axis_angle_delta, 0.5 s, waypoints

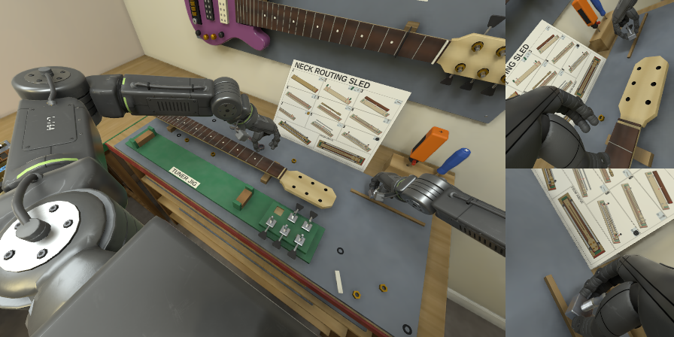R 606 -101 66, 6 -1 -100, 90 42 5, 20, tips 12 22 104, 20 54 105, 5 55 105, -8 33 49, -18 33 45. L 483 240 185, 0 -1 -100, -82 57 0, 32, tips 12 -17 104, 20 -62 106, 5 -62 105, -8 -34 55, -18 -33 50. Base. Head 33 52. Camera 117 42 616, 51 34 -79, 55 -84 0

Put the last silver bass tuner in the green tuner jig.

right position: -11.2 12.0 1.9; rotation: -0.01 -0.21 0.98 34.9; gripper: 0.5; thumb: 0.2 2.0 -0.7; index: -0.2 -1.1 -0.4; middle: 0.0 -0.8 -0.4; ring: 0.0 0.1 -0.2; little: 0.0 0.1 -0.1
left position: 0.0 0.0 0.0; gripper: 3.2; thumb: 0.0 0.0 0.0; index: 0.0 -0.1 0.0; middle: 0.0 0.0 0.0; ring: 0.0 0.0 0.0; little: 0.1 0.0 -0.1
base: 0.0 0.0 0.0
head: -1.0 -0.4
